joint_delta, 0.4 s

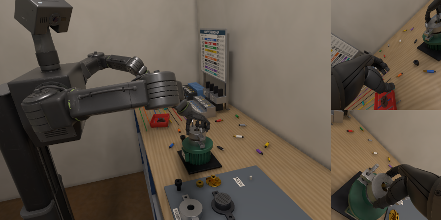R joints 97 17 -114 96 54 -64 93, 563 -3 151, 0 0 -100, 100 1 0, 69, tips 12 -1 105, 20 80 106, 5 80 105, -8 35 47, -18 35 42. L joints 109 78 -109 133 60 -67 63, 453 273 240, 0 0 -100, -100 0 0, 32, tips 12 -17 104, 20 -61 105, 5 -62 105, -8 -34 56, -18 -33 50. Torso joints 833. Base. Camera 285 -818 604, 17 91 -37, 97 -22 -9

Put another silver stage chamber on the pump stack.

R497497491497493507508485t501528499i499487502m500484499r500500500l500500500 L501500501500502499499500t500500500i500501500m500499500l499500500 T499 B500500500
